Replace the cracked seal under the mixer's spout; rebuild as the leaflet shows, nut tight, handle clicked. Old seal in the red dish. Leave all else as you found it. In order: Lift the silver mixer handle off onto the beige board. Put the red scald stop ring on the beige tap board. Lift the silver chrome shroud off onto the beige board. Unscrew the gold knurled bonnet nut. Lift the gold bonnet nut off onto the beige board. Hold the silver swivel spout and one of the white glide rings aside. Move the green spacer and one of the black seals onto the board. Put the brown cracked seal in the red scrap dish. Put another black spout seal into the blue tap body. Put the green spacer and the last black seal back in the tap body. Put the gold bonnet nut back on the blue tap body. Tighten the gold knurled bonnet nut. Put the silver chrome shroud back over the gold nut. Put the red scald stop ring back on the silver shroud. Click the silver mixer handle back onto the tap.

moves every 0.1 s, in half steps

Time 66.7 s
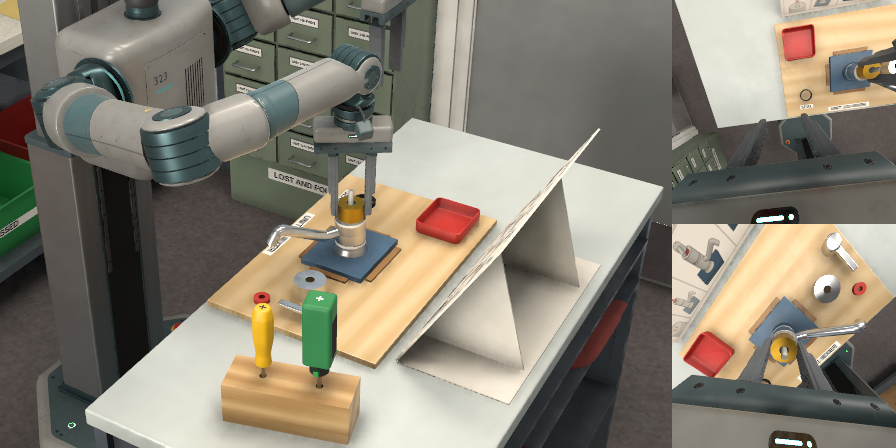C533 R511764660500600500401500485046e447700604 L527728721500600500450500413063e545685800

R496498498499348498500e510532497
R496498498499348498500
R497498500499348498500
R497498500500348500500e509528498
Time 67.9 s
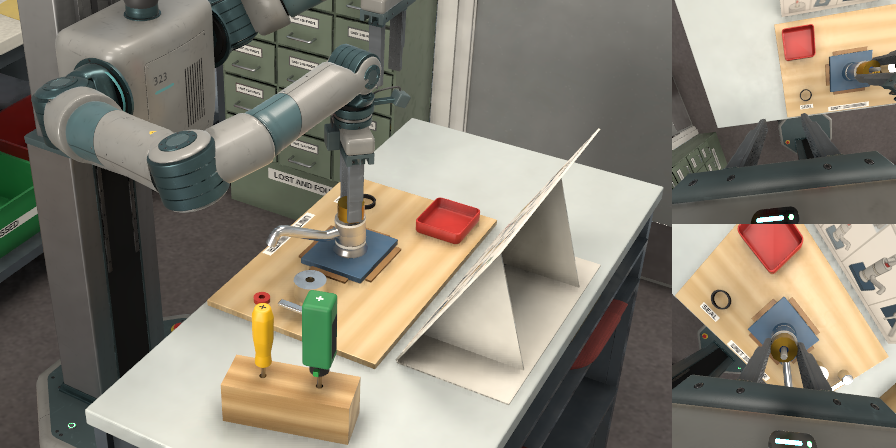C533 R511764660500600500520500402046e449709603 L527728720500600500450500413063e545685799

R497498500500500500514
R497498500500500500511
hold
hold
R497498500500508500500
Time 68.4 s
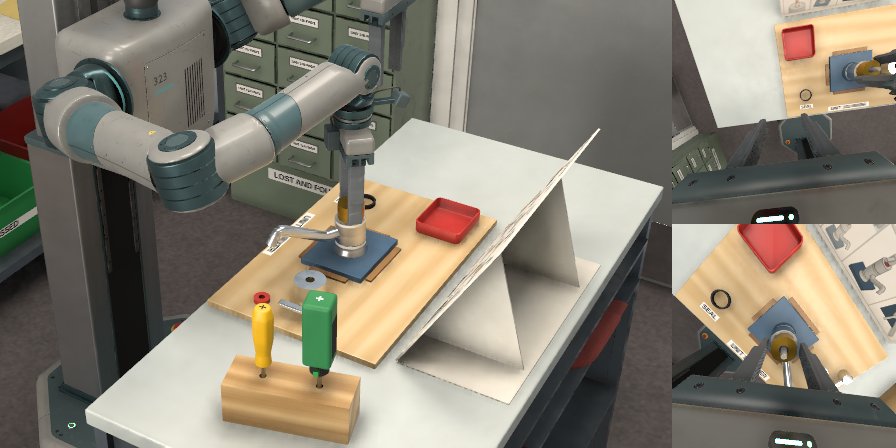C533 R511764660500600500520500402057e449709603 L527728720500600500450500413063e545685799

R497498500500546500500
R497498500500590500500e497482503
R498498501500626500500
R498498501500644500500
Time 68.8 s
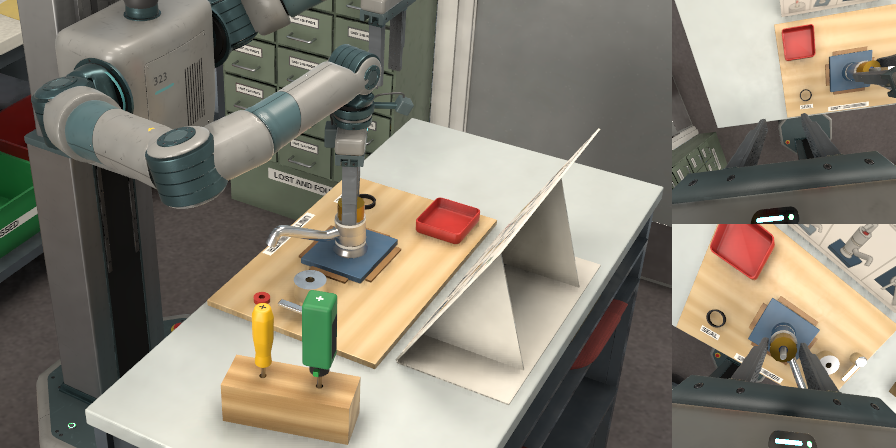C533 R511764660500600500482500402057e449707603 L527728720500600500450500413063e545685799

R498498501500650500500
R498498501500650500500e494472505
R497498500500650500500
R497496500500650497500
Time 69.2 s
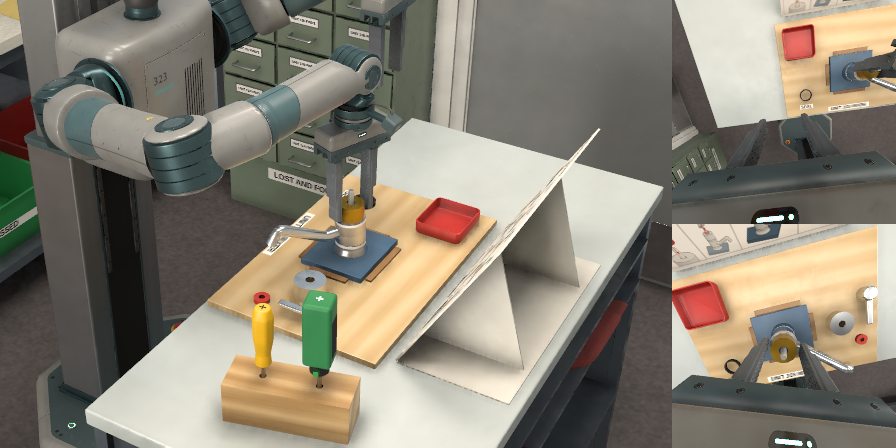C533 R511764660500600500416500446057e448702604 L527728720500600500450500413063e545686799

R496498501502652499500e492468506
R498498501502652499500
R498498501500652500500
R498498501500652500500
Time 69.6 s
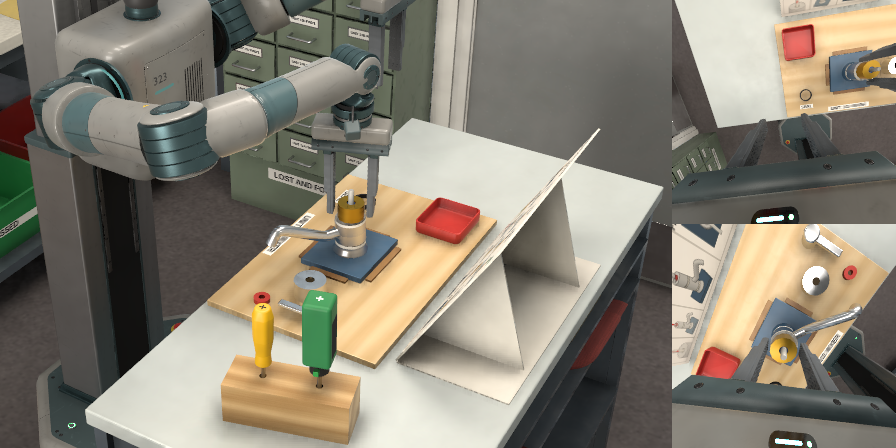C533 R511764660500600500404500527057e446697605 L527728720500600500450500413063e545685799

R498498501500650500500e493466511
R497498500500650497500
R497498500502650499500
R497498500502652499500
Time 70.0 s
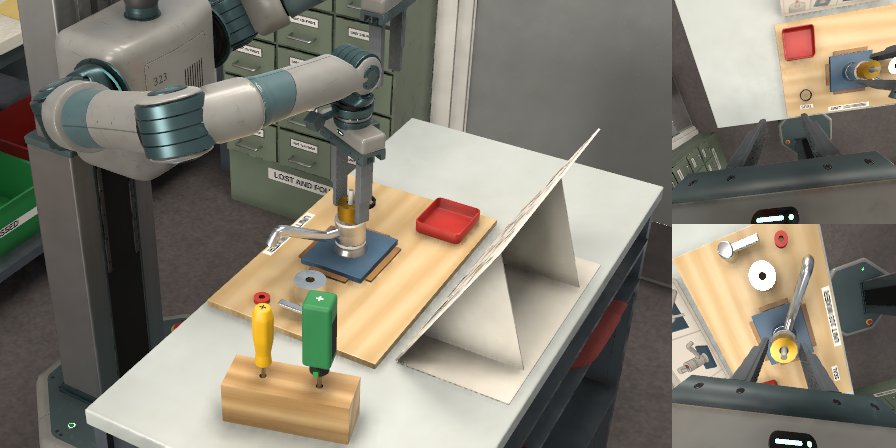C533 R511764660500600500446500584057e445691606 L527728720500600500450500413063e545686799

R498498501500652500500e494462515
R497498500500652500500
R497498500500652500500
R497498500500652500500e494458521
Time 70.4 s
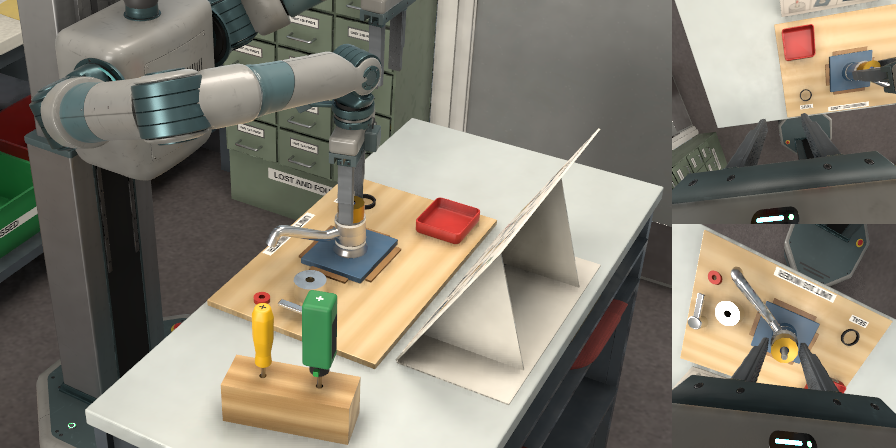C533 R511764660500600500536500593057e444685609 L527728720500600500450500413063e545685799

R497498500500650500500
R498496501500650500500
R498498501499650498500
R498498501499644498500e496454532
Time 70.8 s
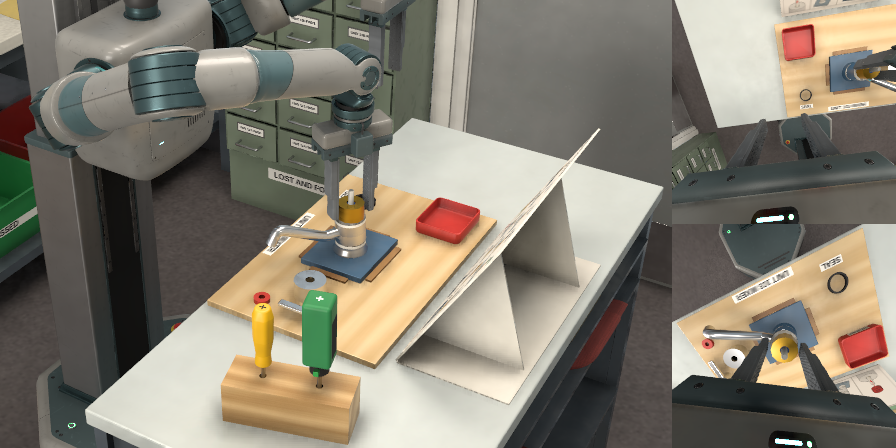C533 R511764660500600500593500536057e442678613 L527728720500600500450500413063e545685799

R497498500500606500500
hold
hold
R497498500500508500460
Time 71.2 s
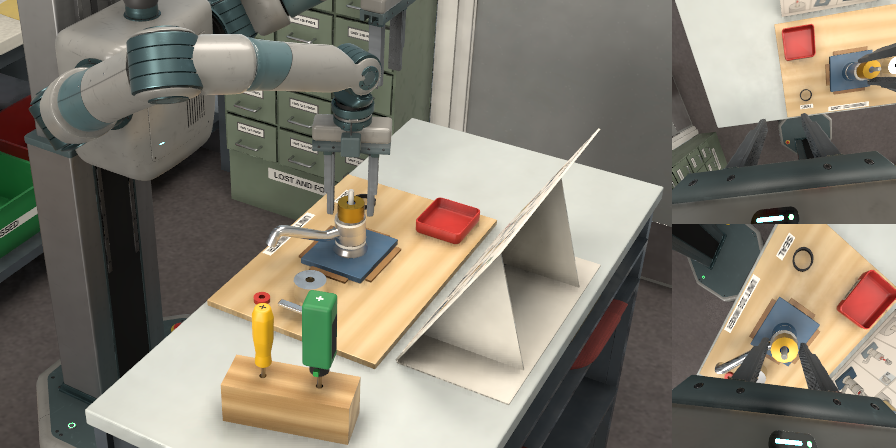C533 R511764660500600500600500492057e442673616 L527728721500600500450500413063e545686799

R497498500499502498460
R496498501500500500460
R496498501500500500490
R496498501500492500490
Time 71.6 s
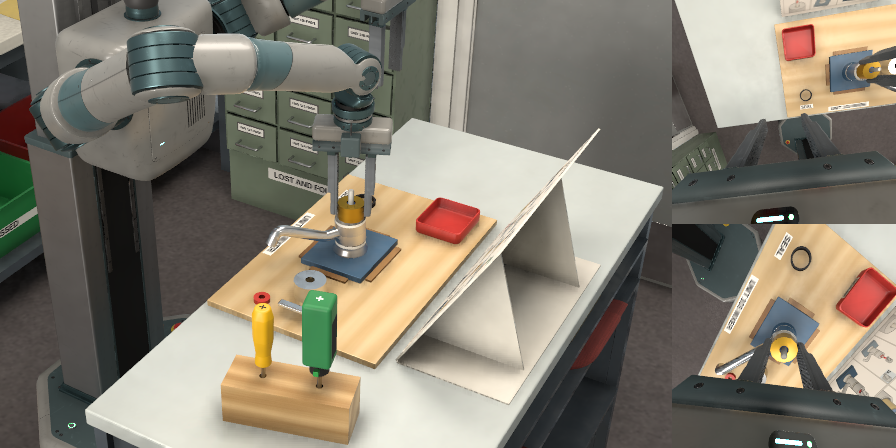C533 R511764660500600500599500490046e442673616 L527728720500600500450500413063e545686799

R496498501500452500490
R496498501500408500500
R496498501500372500500
R496498501500356500500e511546473
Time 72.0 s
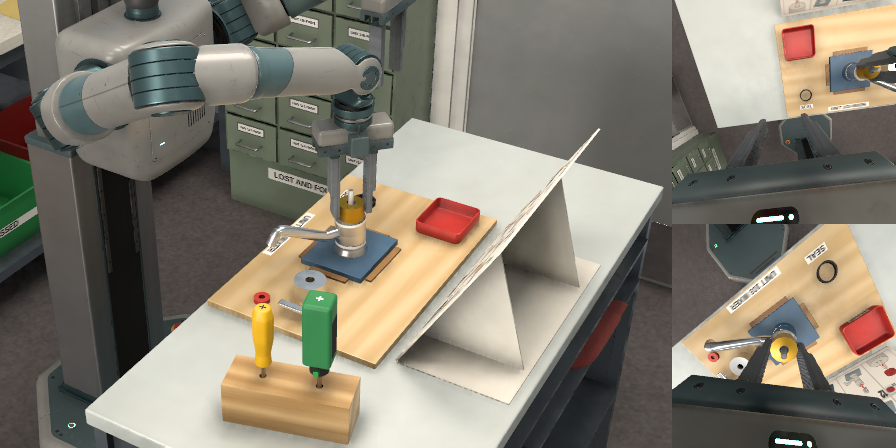C533 R511764660500600500596500527046e442677613 L527728720500600500450500413063e545686799

R496498501500350500500
R496498501500348500500
R496498501500346500500
R496498501500346500500
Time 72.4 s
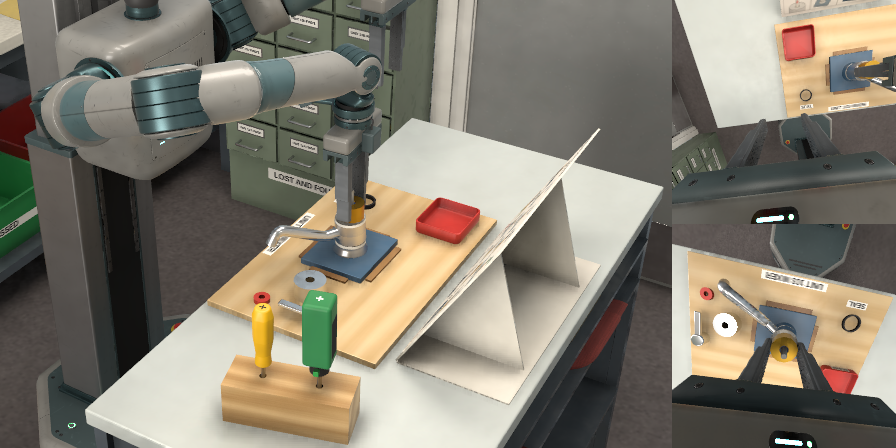C533 R511764660500600500536500593046e444684609 L527728720500600500450500413063e545685800

R496498501500346500500e510544484
R494498500500348500500
R494498500500348500500
R494498500497346500500
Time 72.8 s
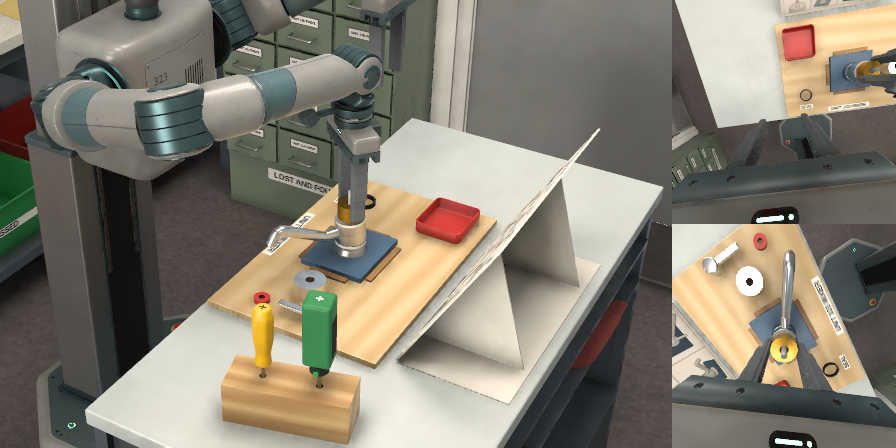C533 R511763660500600500455500589046e445691607 L527728721500600500450500413063e545685800

R496498498499346498500e511542488
R496498498499346498500
R496498498499348498500
R496498498499348498500e510534494
